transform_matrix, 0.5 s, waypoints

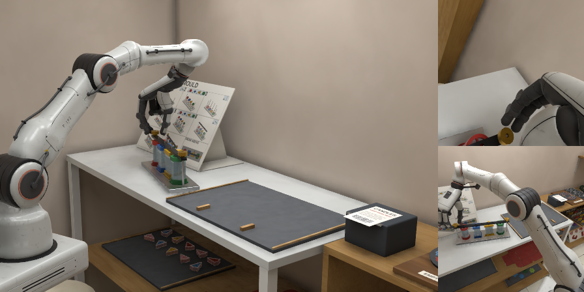R 706 62 928, 1 0 -100, -10 100 0, 34, tips 21 38 177, 33 94 178, 9 95 178, -14 57 94, -30 56 85. Base. Camera -880 -1125 1350, 84 49 -24, 51 -86 0
matrix: -0.995 -0.095 0.008 0.706 -0.095 0.995 -0.001 0.062 -0.008 -0.002 -1.000 0.928; gripper: 0.034; thumb: 0.021 0.038 0.177; index: 0.033 0.094 0.178; middle: 0.009 0.095 0.178; ring: -0.014 0.057 0.094; little: -0.030 0.056 0.085
base: 0.000 0.000 0.000

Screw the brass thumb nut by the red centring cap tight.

matrix: -0.996 -0.093 0.003 0.705 -0.093 0.996 -0.001 0.062 -0.003 -0.001 -1.000 0.927; gripper: 0.014; thumb: 0.021 0.047 0.177; index: 0.033 0.086 0.178; middle: 0.009 0.087 0.178; ring: -0.014 0.057 0.093
base: 0.000 -0.001 0.000
